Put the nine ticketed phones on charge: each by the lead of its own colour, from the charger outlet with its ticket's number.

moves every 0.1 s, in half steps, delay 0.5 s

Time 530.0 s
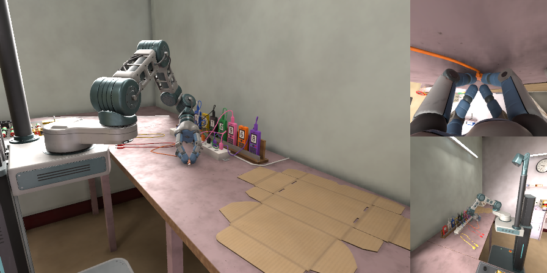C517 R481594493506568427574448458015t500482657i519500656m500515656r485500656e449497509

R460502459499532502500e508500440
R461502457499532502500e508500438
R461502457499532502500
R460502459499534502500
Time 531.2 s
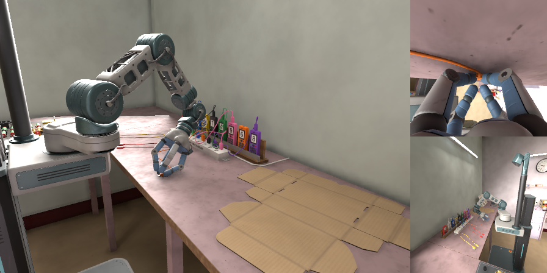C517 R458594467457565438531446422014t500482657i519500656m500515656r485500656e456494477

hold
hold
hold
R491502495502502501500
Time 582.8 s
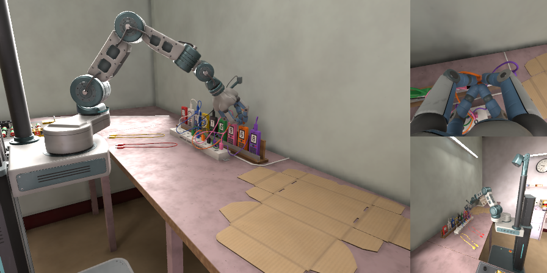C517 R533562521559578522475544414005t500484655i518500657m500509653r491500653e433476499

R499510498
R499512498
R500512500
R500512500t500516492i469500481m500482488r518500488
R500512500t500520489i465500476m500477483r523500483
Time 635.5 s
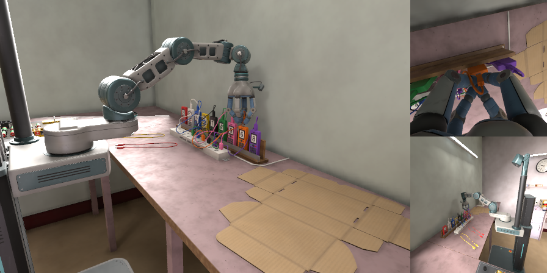C517 R534562522502599484459486410000t500487654i520500659m500500648r488500654e471494508

R498498501502500499500t500523485i455500464m500481483r534500472
Rt500521486i458500468m500484486r532500475
hold
R500500500
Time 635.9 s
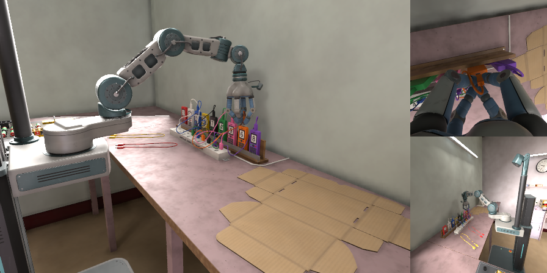C517 R534562521506599488462491408000t500487654i519500659m500499647r489500654e464487508

hold
hold
hold
hold
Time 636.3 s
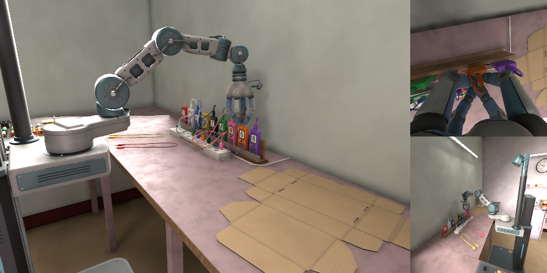C517 R533562521507599490462493408000t500487654i519500659m500499647r488500654e462486508

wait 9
R500504500
R500508500
R500510500
R500510500
R500510500
R500510500t500523485i456500465m500482484r534500472
Rt500526482i452500459m500478479r538500467
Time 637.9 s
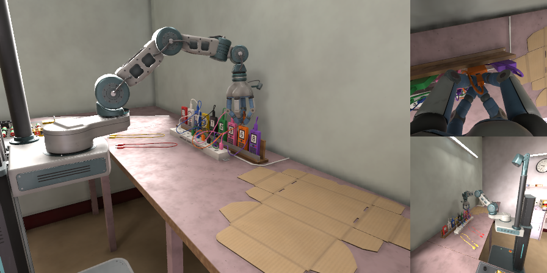C517 R533562521507599490462493408000t500487654i519500659m500499647r488500654e462486507

R500510500t500529479i449500453m500474475r541500462
Rt500530477i447500450m500473472r543500458
Rt500530478r542500459
R502510501m500473473
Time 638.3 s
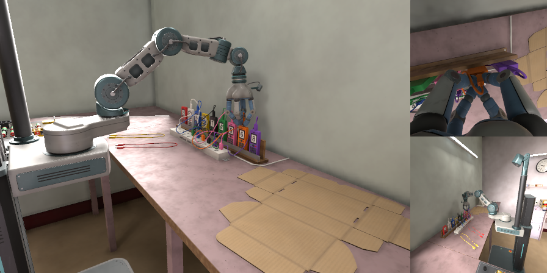C517 R533564521507599490462493408000t500487654i519500659m500499647r488500654e462487508

R504512501
R503516503
R503520503
R503524503
hold
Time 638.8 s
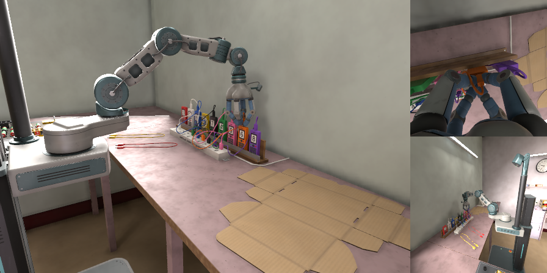C517 R533564521507599490462493408000t500487654i519500658m500499647r489500654e462487508

hold
R503524503
R505524506
R506524508
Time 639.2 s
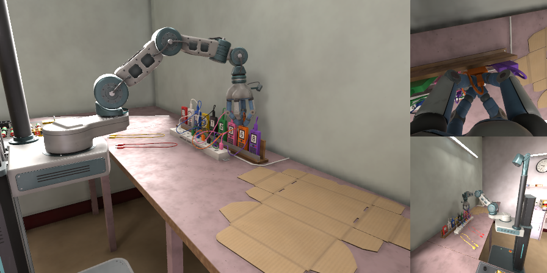C517 R534564521508599490462494408000t500488654i519500658m500498647r489500654e462487508

R506524508
hold
hold
R503526505
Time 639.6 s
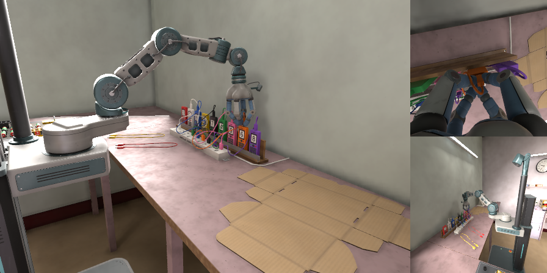C517 R534564521508599490462494408000t500488654i519500658m500498647r489500654e462487508

hold
R505528506
hold
hold
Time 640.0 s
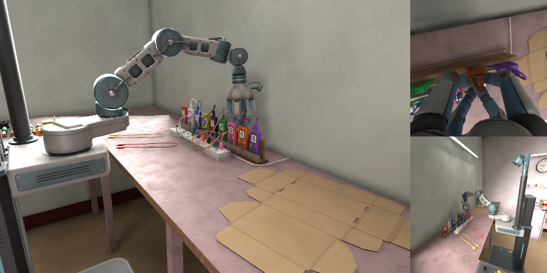C517 R534564522508599490462494408000t500488654i519500658m500498647r489500654e462488508

R503530503
R503532503
R505534504
R505536504
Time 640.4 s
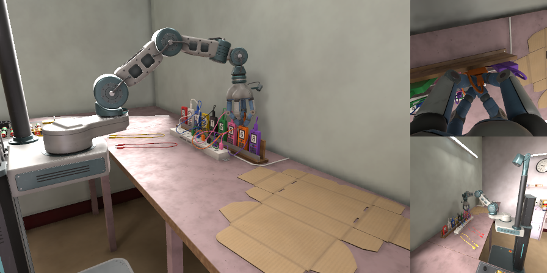C517 R534564522508599490462494408000t500488654i519500658m500498647r489500654e462487508

hold
hold
R503524503
R504512501
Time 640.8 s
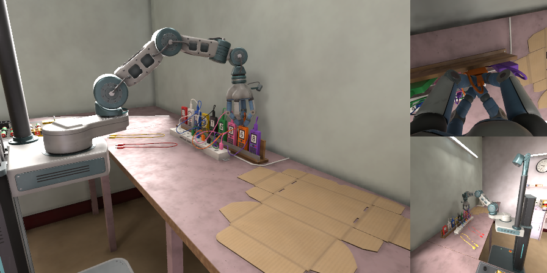C517 R534564522509599490462494408000t500488654i519500658m500498647r489500654e462487508

R502502501
R502494501
R501494498
Rt500526482i452500459m500478480r538500467
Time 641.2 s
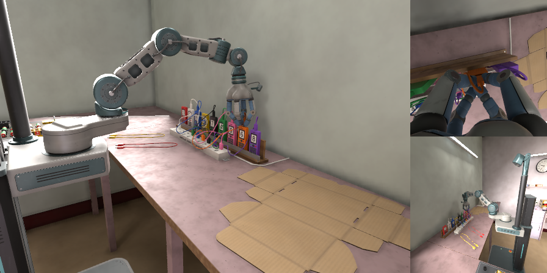C517 R534565522509599490462494408000t500488653i519500658m500498646r489500654e462487508

Rt500521486i457500467m500484486r532500474
Rt500521487i458500468m500485487r532500475
hold
R498500499498500499500
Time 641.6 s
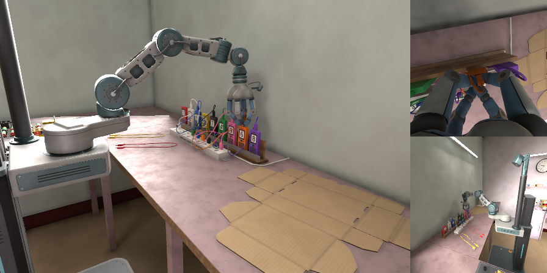C517 R534564522507599490462493408000t500487654i519500658m500498646r489500654e462487508

R496500499
R496502501498500499500
R496506501498500499500
R498510501
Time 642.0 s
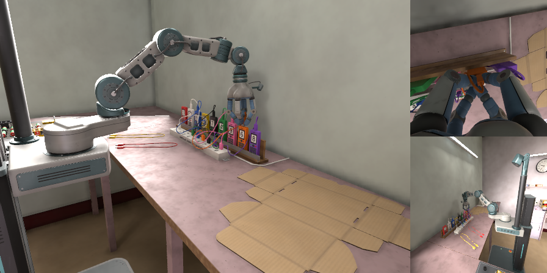C517 R534563521507599490462493408000t500487654i519500658m500498647r488500654e463487508

R500512500
R500514500t500524484i454500463m500480483r536500470
R500514500t500527480i450500456m500477478r539500464
Rt500530477i448500450m500474473r543500458
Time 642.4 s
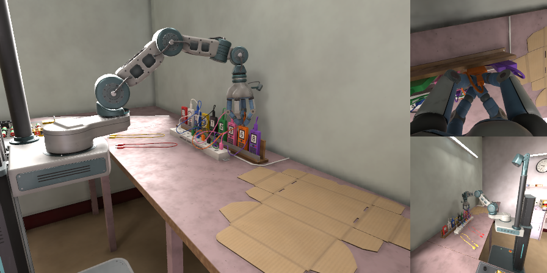C517 R534564521507599488462492408000t500487654i519500658m500498647r488500654e462487508

Rr543500459
Rt500530478m500474474
Ri448500451r542500459
hold
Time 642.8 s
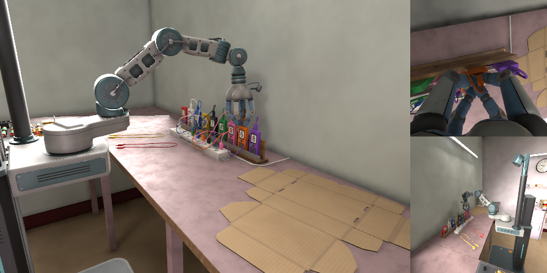C517 R533564521508599488462492408000t500487654i519500658m500498647r488500654e462487508

R500514500
R498516499
R500518500
R499520502
R501522502
R502524501
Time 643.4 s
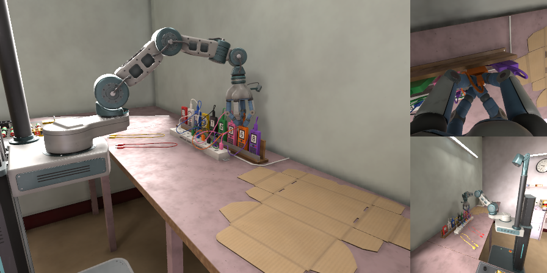C517 R533565521508599488462492408000t500487654i519500658m500498646r489500654e462487508

R502526501
R502528501
hold
hold
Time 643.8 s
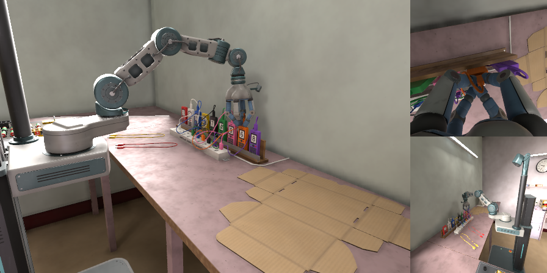C517 R533565521509599488462492408000t500487654i519500658m500498646r489500654e461487508

R502530501499494504500
R504532501498490506500
R504532501498496506500
R502534501500506506500
R500536500500512506500
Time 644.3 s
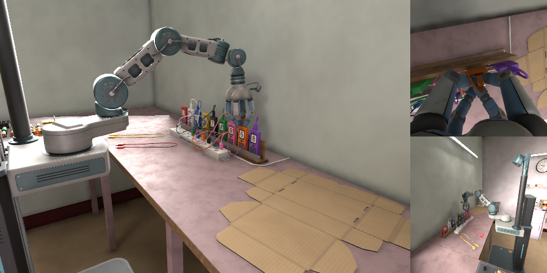C517 R533565521509599488462493408000t500487654i519500658m500498646r489500654e461487508

R500538500500512506500
R500538500498502508500
R501540498498492508500
R502540499
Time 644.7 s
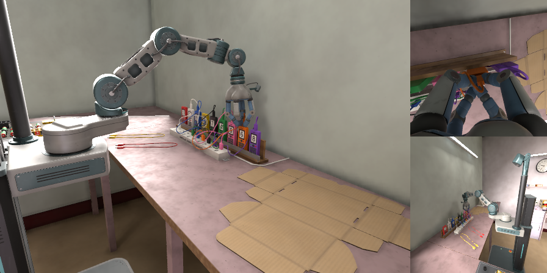C517 R533565521510599488464493407000t500487654i518500658m500498646r489500654e461487509

hold
hold
R502532501
R502526501
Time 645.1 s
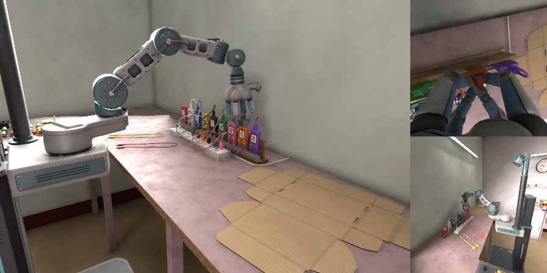C517 R533565521510599488460493409000t500487654i519500658m500498646r489500654e461487509

R502516499
R502508501
R502500501
R501496498
R501494498
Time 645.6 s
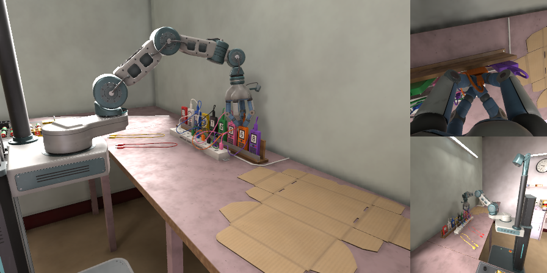C517 R533565521511599488462493408000t500487654i519500658m500498646r489500654e461487509

Rt500526482i452500459m500479481r538500467
Rt500523486i456500466m500484486r533500473
Rt500521487i458500468m500486488r531500475
hold
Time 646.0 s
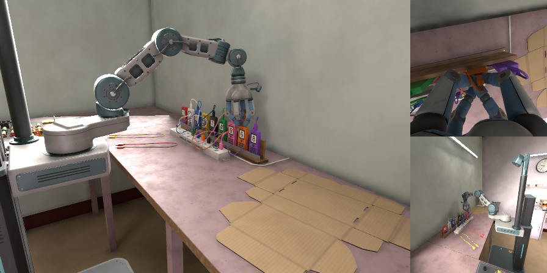C517 R533565521508599488462491408000t500487654i519500658m500498646r489500654e462487509

hold
hold
R500504500
hold
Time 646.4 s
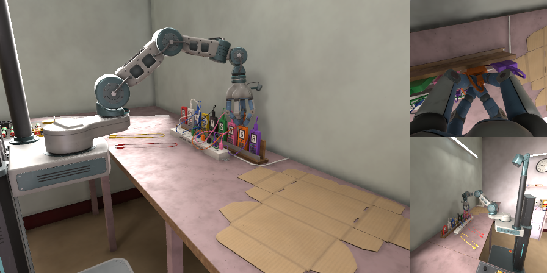C517 R533564521507599488462491408000t500487654i519500658m500498646r489500654e462487508

Rt500523485i456500466m500483486r534500473
Rt500526482i452500459m500479481r538500467
Rt500529479i449500454m500476477r541500462
Rt500530477i448500450m500474474r542500459
R499506502
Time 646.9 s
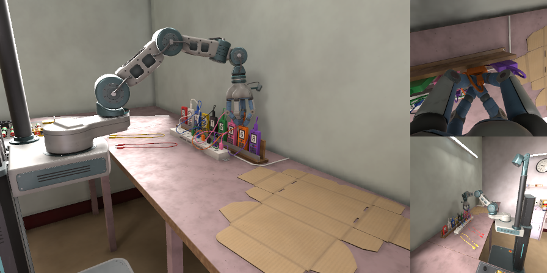C517 R533564521507599488462491408000t500487654i519500658m500498646r488500654e462487508

R499508502r542500459
R500512500
R500514500
R500518500
R500522500
R500524500
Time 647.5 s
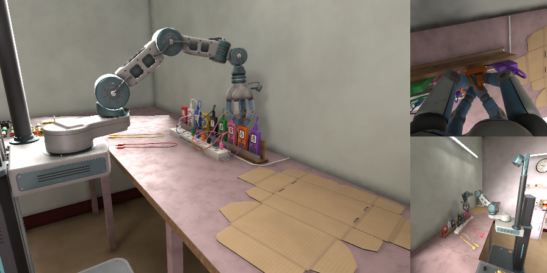C517 R533564521508599488462491408000t500487654i519500658m500497646r489500654e462487508

R500528500
R500530500
hold
hold
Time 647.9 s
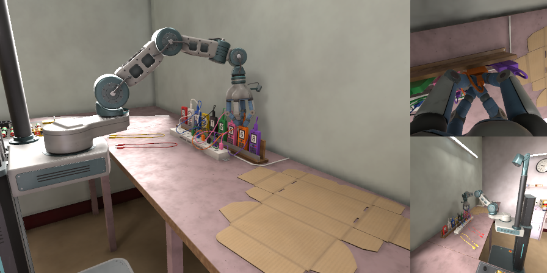C517 R533565521508599488462492408000t500487654i519500658m500497646r489500654e462487508

R500528500
R500524500
R500520500
R500516500
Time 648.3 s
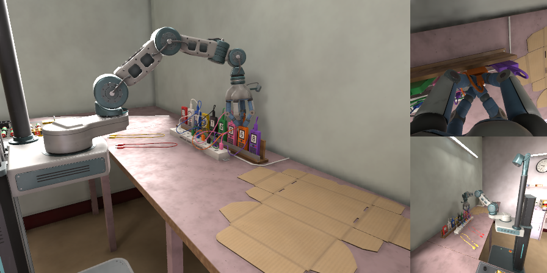C517 R533565521510599488462493408000t500487654i518500658m500497646r489500654e461487509

R500512500
hold
R500512500
hold
hold
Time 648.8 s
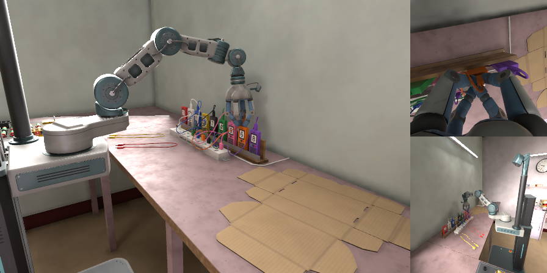C517 R533565521509599488462492408000t500487654i519500658m500497646r489500654e461487509

Rt500527481i451500457m500479479r539500464
R500510500501500502500t500514492i469500478m500495496r522500484
R499510498503500503500t500496501i494500495m500517508r498500499
Rt500490504i505500499m500526512r488500503
R499510498503500505500t500489504
R501508496503500505500t500488505i504500500
R501508496503500503500t500487505
